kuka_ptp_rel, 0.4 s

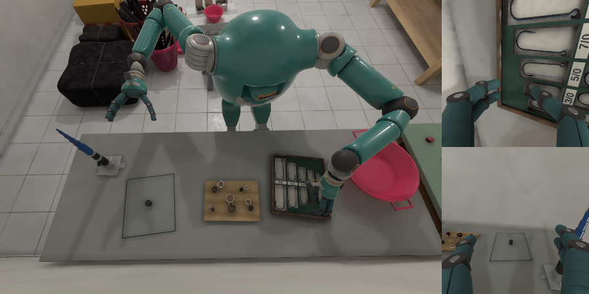R joints -56 27 66 144 156 -14 8, 266 -501 985, 99 -6 -14, -4 -99 12, 126, tips 0 -75 146, 12 74 147, -12 74 147. L joints 95 61 -63 103 65 -75 53, 603 151 786, 37 -9 -92, -90 19 -38, 50, tips 0 35 146, 12 -33 146, -12 -33 147. Torso joints 355. Base. Camera 700 -221 1567, -43 4 -90, 10 99 -1

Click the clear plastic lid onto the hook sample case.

R: PTP_REL {A1 -0.03, A2 0.09, A3 -0.01, A4 0.03, A5 -0.01, A6 0.12, A7 0.02}
L: PTP_REL {A1 -0.70, A2 -0.13, A3 -0.21, A4 -0.44, A5 -0.56, A6 0.73, A7 -0.26}
L: GRIP(49.9)
